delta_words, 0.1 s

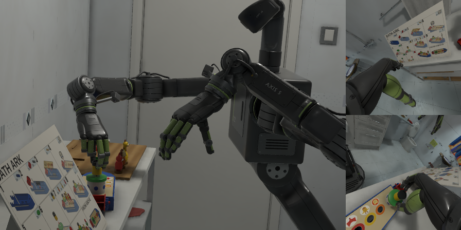R -187 482 1576, 1 100 -1, 47 -1 -88, 42, tips 15 18 124, 24 75 125, 7 75 125, -10 40 66, -22 39 60. L 54 346 1254, 1 100 0, 91 0 42, 96, tips 15 12 123, 21 -106 124, 4 -106 125, -13 -107 122, -28 -104 102. Base. Camera 613, 1 21 98, 100 -6 0

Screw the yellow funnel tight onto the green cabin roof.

R right 0 tipaway 0 close 3t500503500i500498500m500498500r500501500l501500499 L right 0 B500500500
